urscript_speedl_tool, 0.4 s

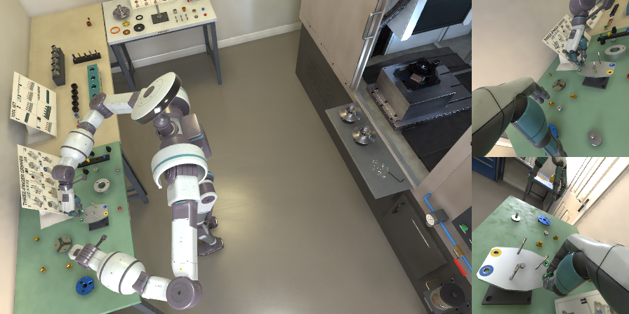R -942 1707 751, 0 100 -1, -8 -1 -100, 2, tips 22 42 154, 24 72 155, 9 56 79. L -779 1610 466, -1 100 0, 95 1 -31, 119, tips 21 14 152, 30 -130 154, 6 -130 154. Base. Camera 1805, -4 84 53, 100 5 0

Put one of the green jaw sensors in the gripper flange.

speedl(in_tool([0.000, 0.000, 0.000, 0.00, 0.00, 0.00]), a=5) # right
rq_move(237) # right
set_thumb([-0.001, -0.013, 0.001]) # right
set_index([-0.003, 0.010, 0.000]) # right
set_middle([0.000, 0.000, 0.000]) # right
speedl(in_tool([0.000, 0.000, 0.000, 0.00, 0.00, 0.00]), a=5) # left
rq_move(0) # left
set_thumb([0.000, 0.000, 0.000]) # left
set_index([0.000, 0.000, 0.000]) # left
set_middle([0.000, 0.000, 0.000]) # left
set_base([0.000, 0.000, 0.000])
